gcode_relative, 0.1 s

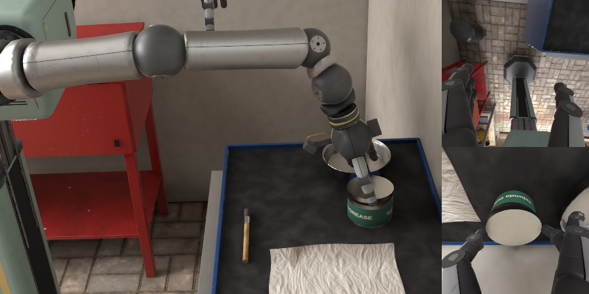R 796 -276 76, 31 -6 -95, 1 100 -6, 89, tips 0 -57 145, 23 90 140, 0 51 147, -23 90 140. L 473 110 297, 0 0 -100, 0 -100 0, 126, tips 0 76 145, 23 -74 147, 0 -74 147, -23 -74 147. Camera 638 -1482 953, -9 84 -54, 100 6 -8

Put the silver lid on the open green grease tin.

T1 G91 G1 X0.5 Y-1.4 Z-0.6 A0.0 B0.0 C0.0 S74.5
